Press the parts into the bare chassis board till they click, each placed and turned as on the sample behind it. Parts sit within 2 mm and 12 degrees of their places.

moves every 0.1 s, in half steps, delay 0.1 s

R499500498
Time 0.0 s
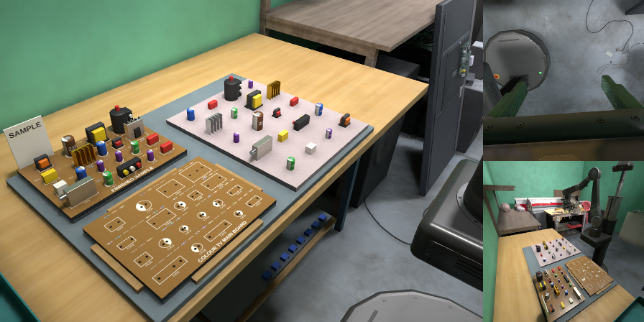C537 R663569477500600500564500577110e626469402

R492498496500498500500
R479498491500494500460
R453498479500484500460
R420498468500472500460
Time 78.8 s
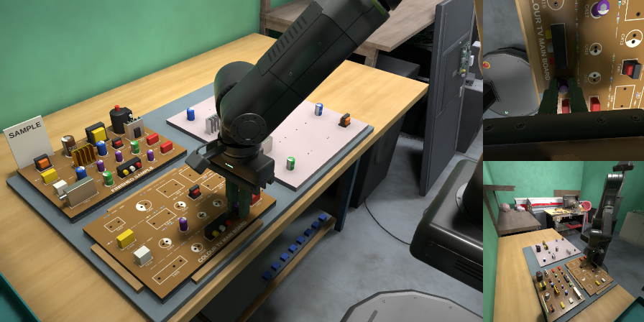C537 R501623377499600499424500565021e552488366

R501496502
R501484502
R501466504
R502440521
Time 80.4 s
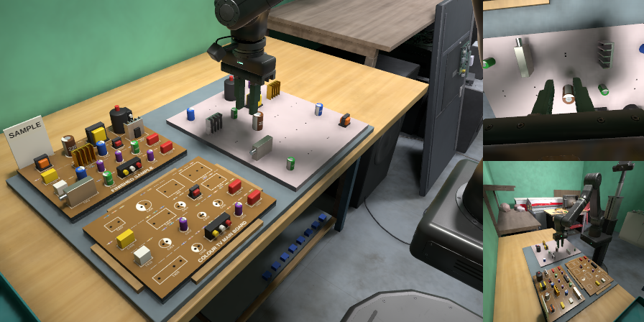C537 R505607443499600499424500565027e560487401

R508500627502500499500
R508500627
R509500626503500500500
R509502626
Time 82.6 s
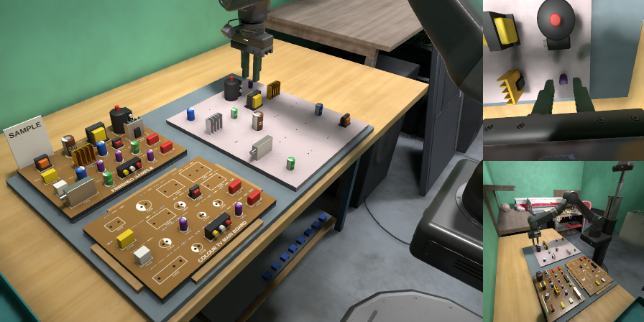C537 R509619504500600500424500565027e554515437

R500518497
R502512499
R502506499500500500473
hold
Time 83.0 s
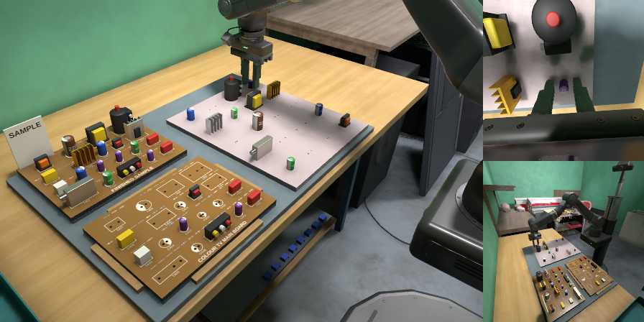C537 R509624504500600500424500565027e553517438

hold
hold
hold
hold
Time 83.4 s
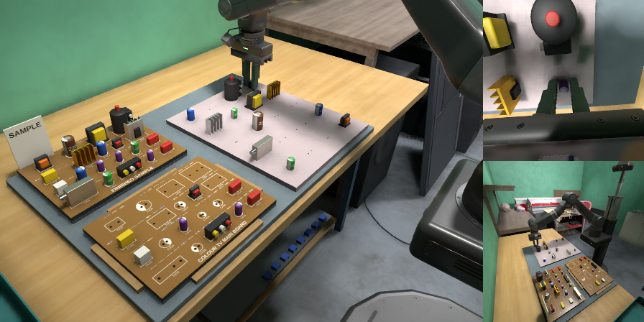C537 R509624504500600500424500566012e553517438

R502496499
R502482499
R500464494
R496434477
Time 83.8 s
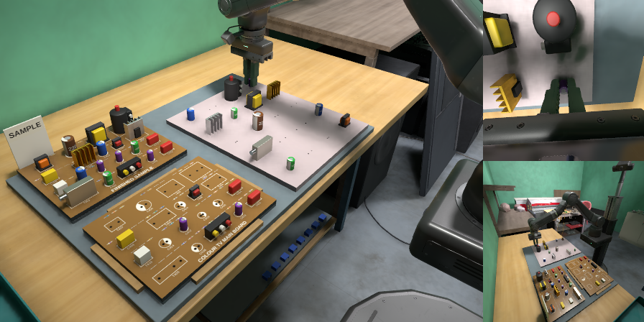C537 R509622504500600500424500566011e553517438

R493414451
R486424415
R480450386
R476476373
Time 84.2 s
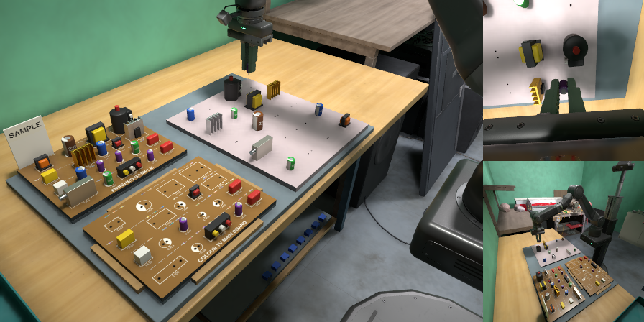C537 R506606490500600500424500566011e556504429

R477492370
R478500372
R478500372
R478498372
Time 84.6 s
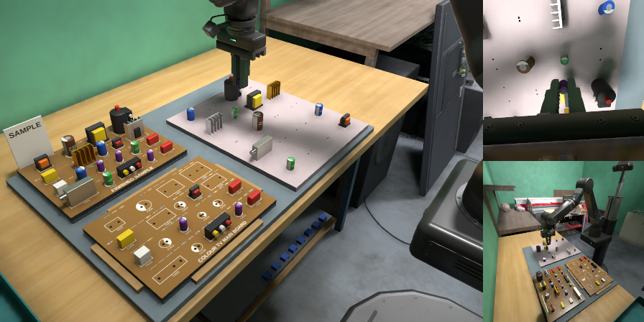C537 R501605462500600500424500566011e556494412

R478498372
R478498372
R478498372
R479498373
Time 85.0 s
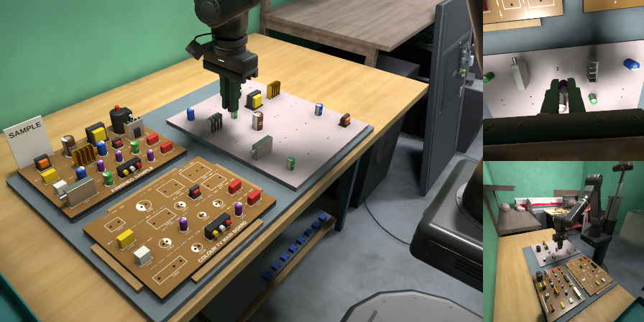C537 R495605433500600500425500566011e556488397

R479498373
R479498373
R476500373
R476512373498498501500
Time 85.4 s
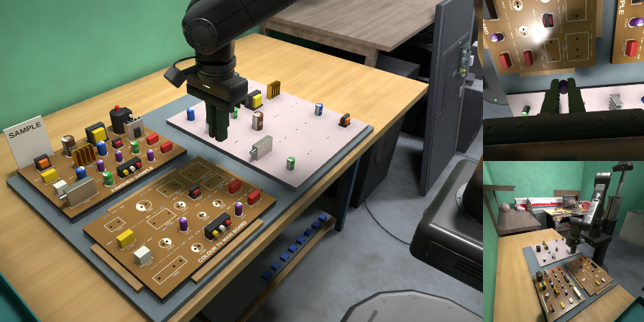C537 R490605405500600500425500566011e556486382

R479528376
R483552394
R487570417
R494558453
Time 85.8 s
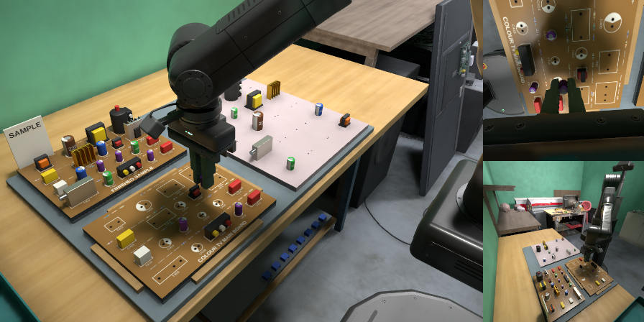C537 R485614379500600500424500565011e551489369

R499532483
R502512499
hold
hold
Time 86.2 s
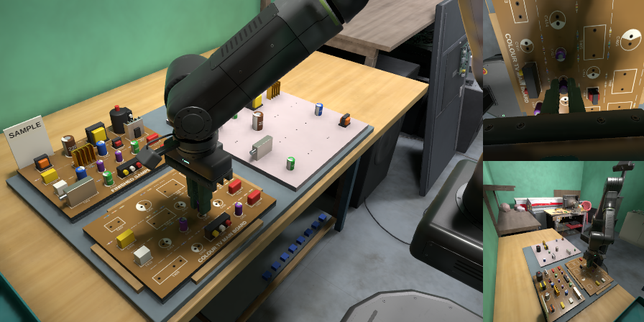C537 R484620375500600499424500565011e546493366

R503498500
hold
R504498502
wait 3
R502504499
R502508499
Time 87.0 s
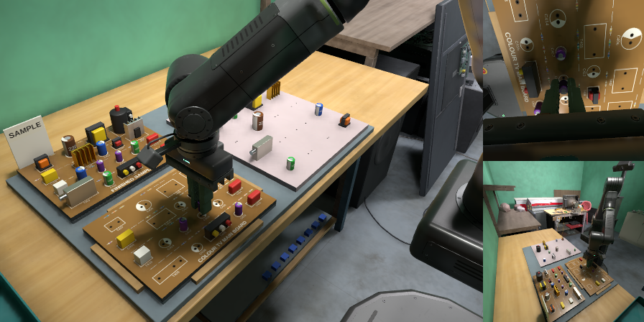C537 R484620375500600500424500565011e546493366

R501506502
R505504503
R505508503
R503514500
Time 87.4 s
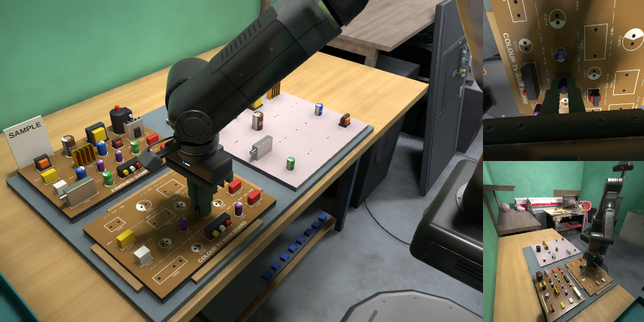C537 R484622375500600499424500565011e546494366

R503526500
R503532500
R503526500
R503528500
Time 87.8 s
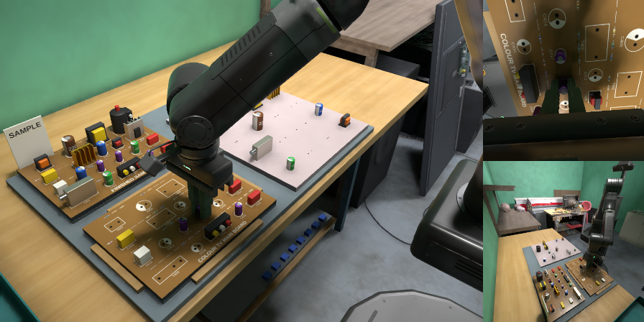C537 R484623375499600500424500565011e544495366

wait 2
R503516500
R503504500
R503500500
R503496500
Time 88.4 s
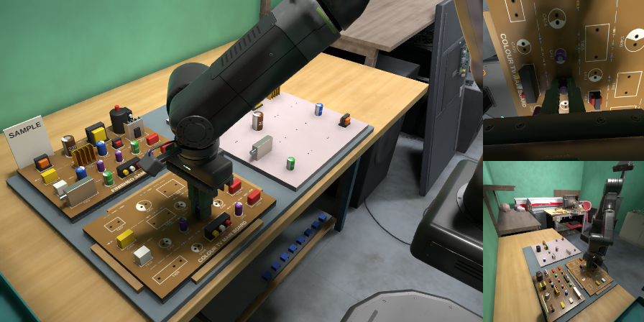C537 R484623375499600500424500565011e545495366

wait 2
R503496500500500500510
hold
R503498500
hold
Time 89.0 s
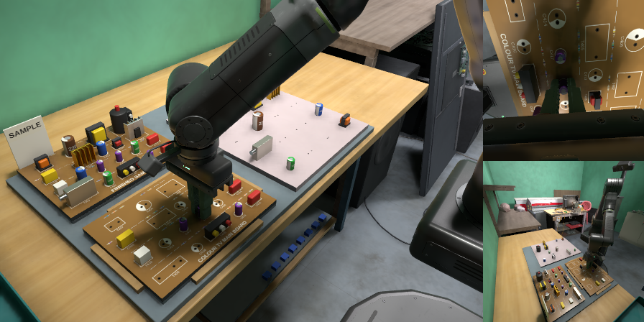C537 R484623375500600500424500565011e545495366

hold
R501496502
R503484500
R507468505
R524456519
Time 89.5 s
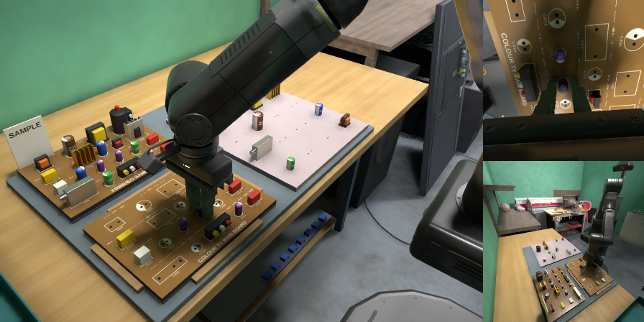C537 R484622375500600500424500565021e545494366

R544452536500500500509
R569468554
R588488570
R596498579
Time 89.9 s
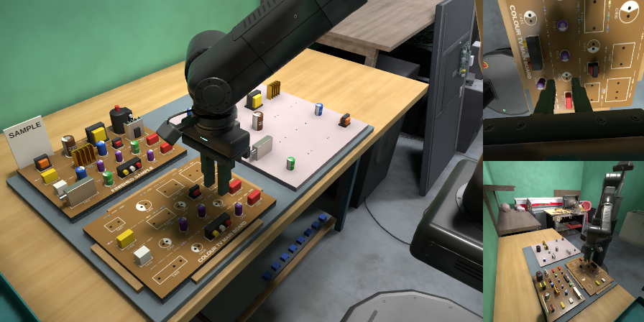C537 R493613383500600500424500565030e555486370

R596498579
R597498578
R595500575
R580504563
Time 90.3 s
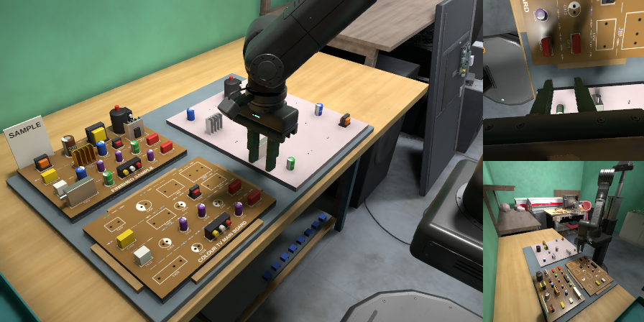C537 R514613400500600499424500565030e565480379

R560510549
R535518528
R513522510
R503514500
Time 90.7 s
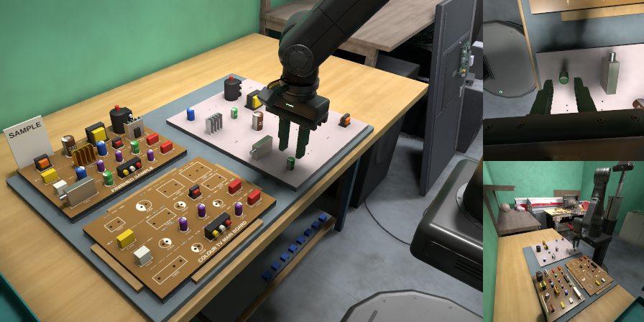C537 R528616411500600499424500565030e569478385

hold
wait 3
R500500500
hold
R500500500
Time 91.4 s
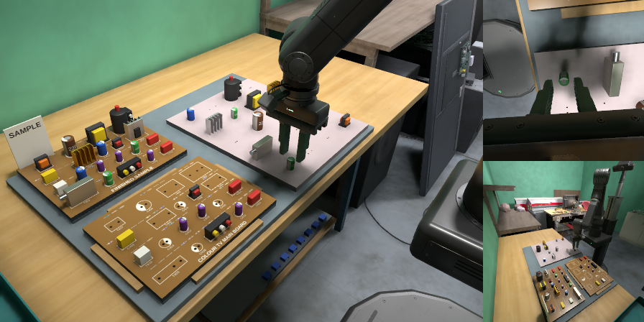C537 R528618411500600500424500565030e567479386

hold
hold
R500510500
R500522500
R502526499
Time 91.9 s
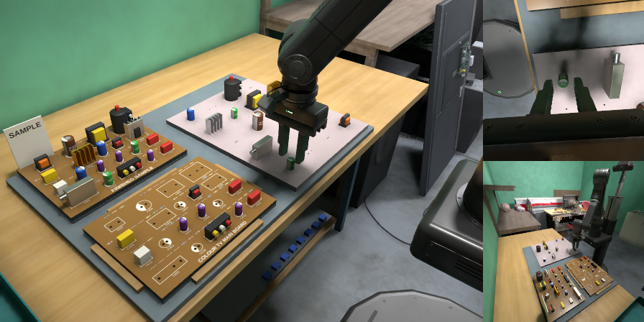C537 R527619411500600500424500565030e566480386

R503522500
R503514500
R503508500500500500470
hold
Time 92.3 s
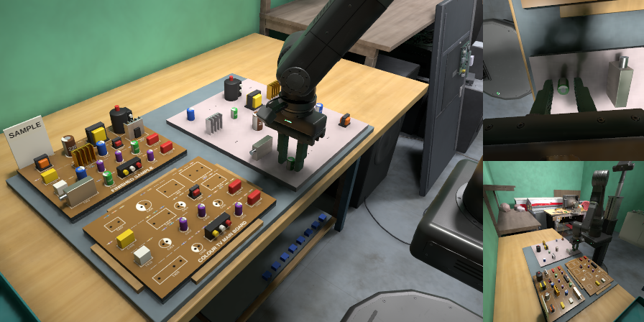C537 R528624411500600500424500565030e562482387

hold
R500498500
R500496500
R502482499
